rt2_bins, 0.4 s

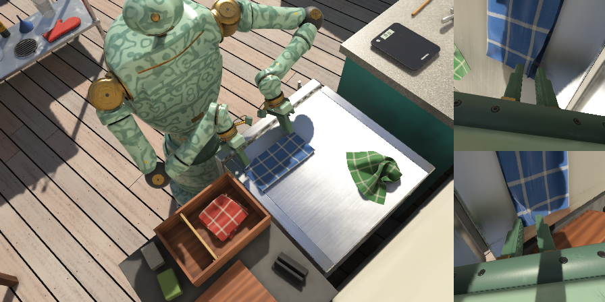R 417 15 40, 57 1 -82, 82 -1 57, 20. L 420 225 38, 53 0 -85, -85 -1 -53, 20. Base. Camera 901 -306 1177, -43 23 -87, 62 77 -10

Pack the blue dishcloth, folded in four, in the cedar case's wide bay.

0 123 129 162 137 149 111 186 127 128 163 134 157 109 186 128 128 128
